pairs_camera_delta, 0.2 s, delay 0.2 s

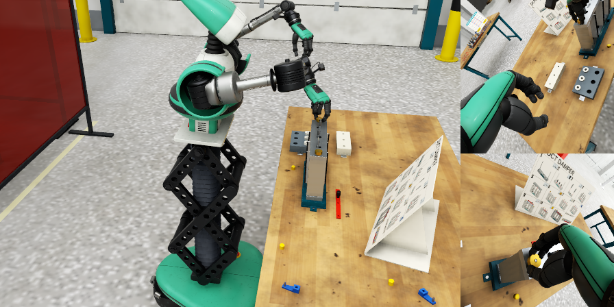R 352 -140 1883, 0 89 46, 63 36 -69, 16, tips 16 30 124, 25 60 125, 6 63 125, -10 43 56, -22 42 51. L 316 -445 2155, -1 88 48, -70 -35 62, 29, tips 15 -25 125, 24 -68 125, 7 -69 125, -10 -40 66, -22 -39 60. Base. Camera 1012, 0 -87 -49

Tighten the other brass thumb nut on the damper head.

R: position x=-2 y=+0 z=-1 rotation rx=+0.0 ry=+0.2 rz=+0.3 grip=+6 thumb thumb_x=+1 thumb_y=-3 thumb_z=+0 index index_x=-1 index_y=+3 index_z=+0 middle middle_x=+1 middle_y=+3 middle_z=+1 ring ring_x=+0 ring_y=+0 ring_z=+0 little little_x=+0 little_y=+0 little_z=+0 | L: position x=-1 y=+0 z=-1 rotation rx=+0.0 ry=+0.0 rz=-0.1 grip=+1 thumb thumb_x=-1 thumb_y=+1 thumb_z=+0 index index_x=+0 index_y=-1 index_z=+0 middle middle_x=+0 middle_y=+0 middle_z=+0 ring ring_x=+0 ring_y=+0 ring_z=+0 little little_x=+0 little_y=+0 little_z=-1 | base forward=+0 left=+0 turn_left=+0.0
